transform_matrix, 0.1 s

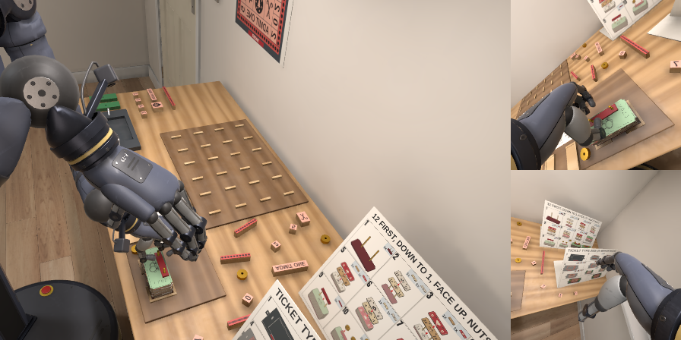R 572 -214 466, 0 0 -100, 100 0 0, 96, tips 15 -12 123, 21 106 124, 4 106 125, -13 107 122, -28 104 102. L 469 23 75, 2 -3 -100, -83 -55 0, 14, tips 17 -27 107, 17 -67 108, 6 -43 74, -10 -40 66, -21 -39 59. Base. Camera 730 -554 882, -8 77 -64, 98 18 10
right matrix: 0.000 1.000 -0.001 0.572 1.000 0.000 0.000 -0.214 0.000 -0.001 -1.000 0.466; gripper: 0.096; thumb: 0.015 -0.012 0.123; index: 0.021 0.106 0.124; middle: 0.004 0.106 0.125; ring: -0.013 0.107 0.122; little: -0.028 0.104 0.102
left matrix: 0.554 -0.832 0.023 0.469 -0.832 -0.555 -0.027 0.023 0.035 -0.004 -0.999 0.075; gripper: 0.014; thumb: 0.017 -0.027 0.107; index: 0.017 -0.067 0.108; middle: 0.006 -0.043 0.074; ring: -0.010 -0.040 0.066; little: -0.021 -0.039 0.059
base: 0.000 0.000 0.000

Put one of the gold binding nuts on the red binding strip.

right matrix: 0.000 1.000 0.000 0.572 1.000 0.000 0.000 -0.214 0.000 0.000 -1.000 0.466
left matrix: 0.554 -0.832 0.021 0.469 -0.832 -0.554 -0.026 0.023 0.034 -0.003 -0.999 0.109; gripper: 0.013; middle: 0.006 -0.044 0.075; ring: -0.010 -0.041 0.066
